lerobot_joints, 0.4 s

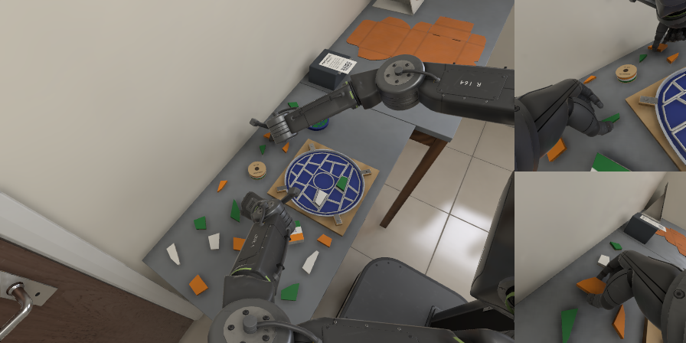R joints 80 8 -116 49 57 -73 143, 682 -157 20, 34 7 -94, 20 -98 0, 18, tips 13 17 104, 13 58 105, 5 37 61, -8 34 54, -18 33 49. L joints 94 36 -127 102 32 -34 113, 553 90 44, 0 -34 -94, -100 1 0, 17, tips 13 -18 105, 13 -60 105, 5 -37 62, -8 -34 56, -17 -32 50. Torso joints 675. Base. Camera 301 350 757, 39 -40 -83, -81 -58 -9
{"right_j1.pos": 80.1, "right_j2.pos": 7.7, "right_j3.pos": -115.8, "right_j4.pos": 48.5, "right_j5.pos": 57.3, "right_j6.pos": -73.1, "right_j7.pos": 143.1, "right_grip.pos": 22, "right_thumb_x.pos": 13.1, "right_thumb_y.pos": 16.9, "right_thumb_z.pos": 104.3, "right_index_x.pos": 12.8, "right_index_y.pos": 57.7, "right_index_z.pos": 105.2, "right_middle_x.pos": 5.3, "right_middle_y.pos": 36.8, "right_middle_z.pos": 61.0, "right_ring_x.pos": -8.2, "right_ring_y.pos": 33.8, "right_ring_z.pos": 54.3, "right_little_x.pos": -17.6, "right_little_y.pos": 33.3, "right_little_z.pos": 49.0, "left_j1.pos": 93.8, "left_j2.pos": 35.6, "left_j3.pos": -127.1, "left_j4.pos": 102.4, "left_j5.pos": 31.8, "left_j6.pos": -34.1, "left_j7.pos": 113.2, "left_grip.pos": 21, "left_thumb_x.pos": 13.1, "left_thumb_y.pos": -18.5, "left_thumb_z.pos": 104.7, "left_index_x.pos": 12.7, "left_index_y.pos": -60.0, "left_index_z.pos": 105.2, "left_middle_x.pos": 5.3, "left_middle_y.pos": -36.6, "left_middle_z.pos": 62.5, "left_ring_x.pos": -8.3, "left_ring_y.pos": -33.6, "left_ring_z.pos": 55.8, "left_little_x.pos": -17.5, "left_little_y.pos": -32.5, "left_little_z.pos": 49.9, "t1.pos": 675.4, "forward.pos": 0.0, "left.pos": 0.0, "turn_left.pos": 0.0}

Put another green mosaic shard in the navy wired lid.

{"right_j1.pos": 92.3, "right_j2.pos": 21.3, "right_j3.pos": -120.7, "right_j4.pos": 86.3, "right_j5.pos": 49.0, "right_j6.pos": -68.2, "right_j7.pos": 141.9, "right_grip.pos": 18, "right_thumb_x.pos": 13.2, "right_thumb_y.pos": 18.9, "right_thumb_z.pos": 104.0, "right_index_x.pos": 12.8, "right_index_y.pos": 55.9, "right_index_z.pos": 104.8, "right_middle_x.pos": 5.3, "right_middle_y.pos": 36.7, "right_middle_z.pos": 60.8, "right_ring_x.pos": -8.2, "right_ring_y.pos": 33.8, "right_ring_z.pos": 54.1, "right_little_x.pos": -17.3, "right_little_y.pos": 33.3, "right_little_z.pos": 48.9, "left_j1.pos": 94.7, "left_j2.pos": 35.6, "left_j3.pos": -127.9, "left_j4.pos": 102.1, "left_j5.pos": 32.9, "left_j6.pos": -32.2, "left_j7.pos": 111.6, "left_grip.pos": 21, "left_thumb_x.pos": 13.0, "left_thumb_y.pos": -18.9, "left_thumb_z.pos": 104.7, "left_index_x.pos": 12.4, "left_index_y.pos": -60.5, "left_index_z.pos": 105.1, "left_middle_x.pos": 5.2, "left_middle_y.pos": -37.0, "left_middle_z.pos": 62.3, "left_ring_x.pos": -8.4, "left_ring_y.pos": -33.6, "left_ring_z.pos": 56.0, "left_little_x.pos": -18.0, "left_little_y.pos": -32.2, "left_little_z.pos": 49.9, "t1.pos": 675.5, "forward.pos": -0.1, "left.pos": 0.0, "turn_left.pos": 0.0}
